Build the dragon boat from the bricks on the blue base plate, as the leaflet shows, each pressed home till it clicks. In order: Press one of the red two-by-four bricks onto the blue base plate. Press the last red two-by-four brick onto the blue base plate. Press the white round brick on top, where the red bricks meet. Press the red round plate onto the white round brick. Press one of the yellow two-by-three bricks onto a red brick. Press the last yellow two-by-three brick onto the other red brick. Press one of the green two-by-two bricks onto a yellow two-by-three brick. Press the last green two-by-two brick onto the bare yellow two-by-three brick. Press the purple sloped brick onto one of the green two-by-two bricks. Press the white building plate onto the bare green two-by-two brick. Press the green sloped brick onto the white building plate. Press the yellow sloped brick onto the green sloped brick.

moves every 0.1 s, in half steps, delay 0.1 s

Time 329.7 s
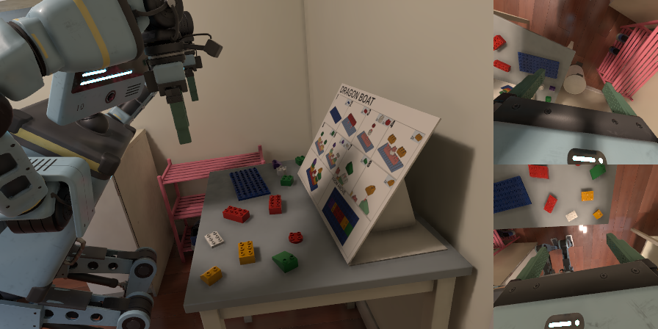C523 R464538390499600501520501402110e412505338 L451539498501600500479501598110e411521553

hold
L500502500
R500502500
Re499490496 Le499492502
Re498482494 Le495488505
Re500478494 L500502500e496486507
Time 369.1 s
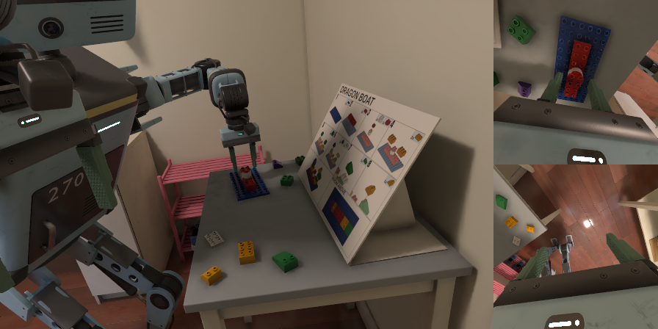C523 R449538311500600501467501405110e376477288 L486591462500600499402500482049e462526535

L501478410500504500500
L500490390500504500500
L499496380500504500500e577472382
L500500375500506500500
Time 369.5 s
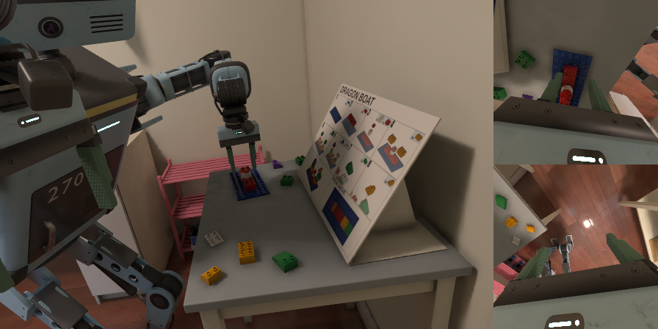C523 R449538311500600501467501405110e376477288 L486586444500600499401500485049e476520520

L499504373500506500500
L497510374500506500500
L498518376500506500500
L500522377498506501500e521508377
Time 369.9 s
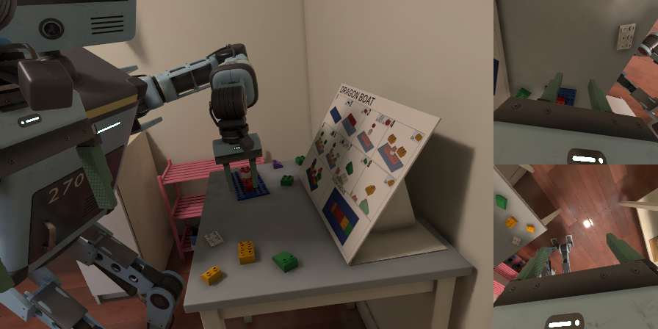C523 R449538311500600501467501405110e376477288 L486587417500600500401500489049e489517492

L500524377498506501500
L499526388499504498500
L500528406499504498500
L502524435
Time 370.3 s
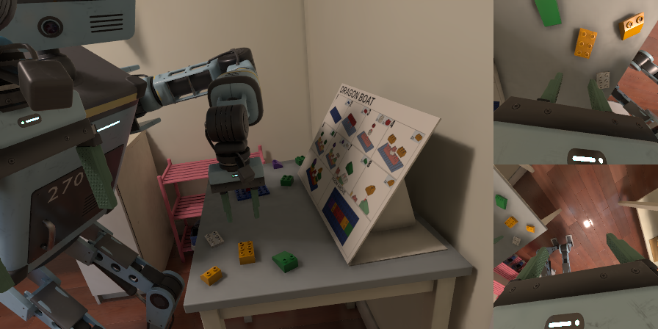C523 R449538311500600501467501405110e376477288 L485592390499600501400500493049e491520465

L500520465
L502514485
hold
hold
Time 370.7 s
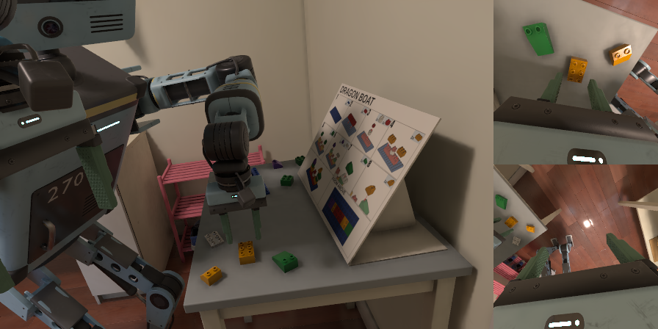C523 R449538311500600501467501405110e376477288 L485597380500600500400500494049e490524455

hold
hold
hold
L500506500
L500514500
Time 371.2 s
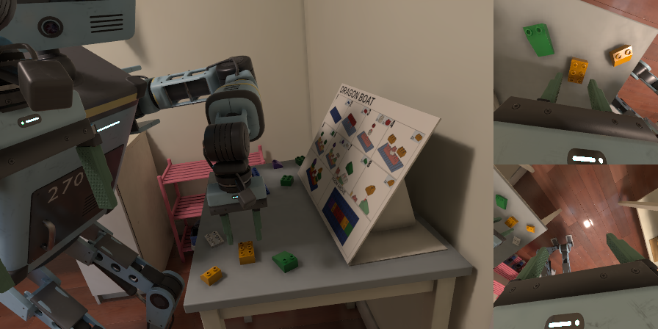C523 R449538311500600501467501405110e376477288 L486597380500600500400500494049e490524455

L498524501
L498528501
L500526500
L500518500
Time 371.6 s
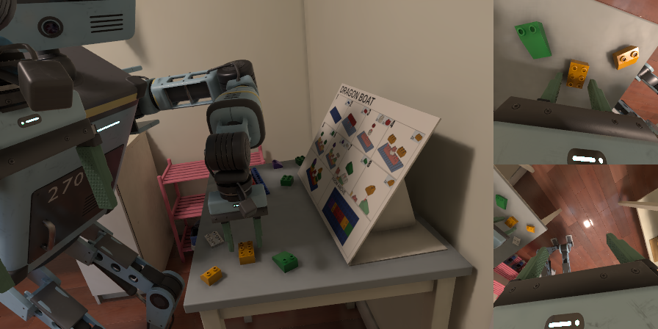C523 R449538311500600501467501405110e376477288 L485602380500600500400500494049e490527454

L500510500
L500504500
L500502500
L500500500500500500468
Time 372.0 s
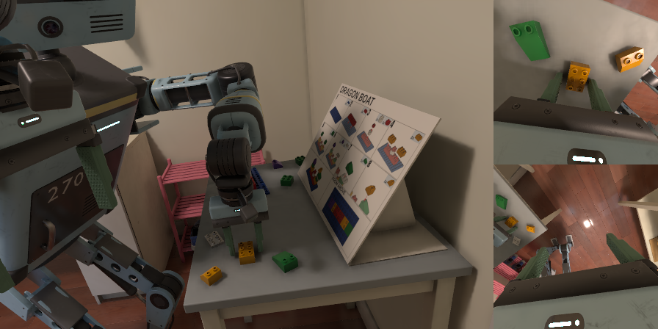C523 R449538311500600501467501405110e376477288 L485604380500600500400500494049e490528454

hold
hold
hold
hold
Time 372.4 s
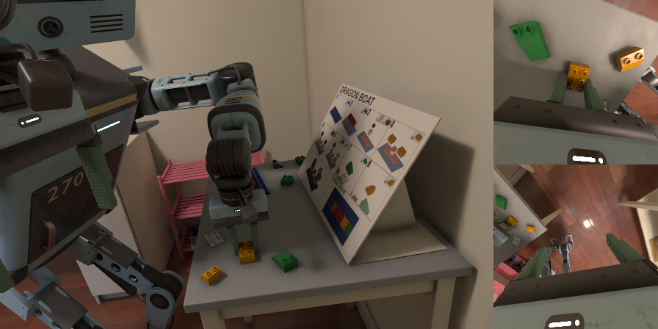C523 R449538311500600501467501405110e376477288 L485604380500600500400500494030e490528454

hold
L501492504
L501482510
L501472531
L501468556500498500500e506470559
L505468582500496500500e506468579
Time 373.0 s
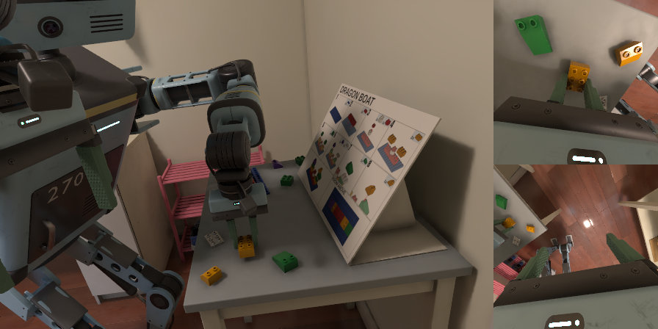C523 R449538311500600501467501405110e376477288 L485600383500600500400500494030e491526458

L506470602501494502500e501472599
L504476615501494502500
L504476617500494500500
L505486619502494501500
